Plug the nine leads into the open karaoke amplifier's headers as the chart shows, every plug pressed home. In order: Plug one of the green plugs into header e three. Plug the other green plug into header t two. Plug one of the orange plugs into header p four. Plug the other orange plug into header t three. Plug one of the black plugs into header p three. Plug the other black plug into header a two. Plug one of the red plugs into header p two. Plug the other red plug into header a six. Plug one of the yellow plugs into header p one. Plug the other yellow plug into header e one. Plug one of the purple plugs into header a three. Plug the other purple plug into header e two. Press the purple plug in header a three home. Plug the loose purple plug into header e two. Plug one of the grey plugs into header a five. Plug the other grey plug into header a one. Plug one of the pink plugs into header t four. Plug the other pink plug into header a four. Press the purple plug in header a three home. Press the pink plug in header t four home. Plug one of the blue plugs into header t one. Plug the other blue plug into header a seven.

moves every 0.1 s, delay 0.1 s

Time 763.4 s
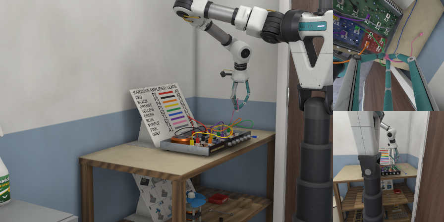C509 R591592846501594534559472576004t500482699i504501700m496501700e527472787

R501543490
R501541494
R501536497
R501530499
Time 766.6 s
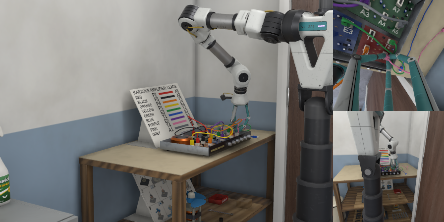C509 R592620847501595530562476575002t500485697i503502700m497502700e533486806

R500508502
hold
Rt500524491
hold
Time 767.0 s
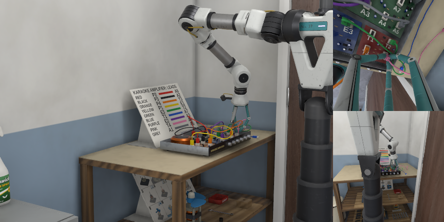C509 R592621847501595530562476575002t500486696i503503700m497503700e533486807

hold
R499505501499501497500t500523492i463478477
R498504500499501495500m537478477
R498503500498500493500t500522493i464479478
R498502500499500492500m536478477
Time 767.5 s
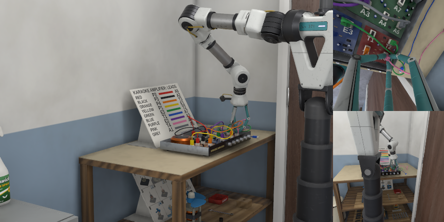C509 R591621847503596529561475575002t500486696i503502700m497502700e533486806

R497502500498500492500
R497502500499500492500m536479478
R498503501
Ri465479479
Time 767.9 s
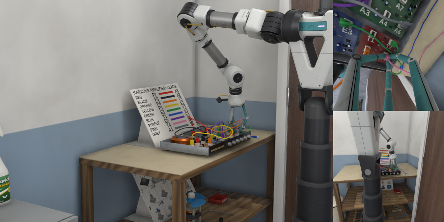C509 R591621847511596527559472576002t500486696i503502700m497502700e532483803

R500504500
R501505500
hold
hold
hold
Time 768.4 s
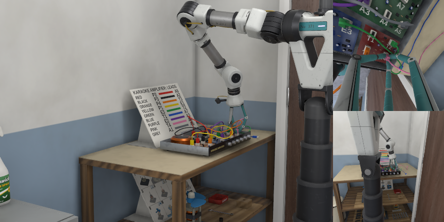C509 R591621847513595527558470576002t500486696i503502700m497502700e531482803

R501502500t500516496i472483485m529483484
R501500500t500513497i475485487m525485486
R501500500t500509498i483490491m517490490
R501500500t500502501i500500497m500500497
Rt500496502i512507499m488506499
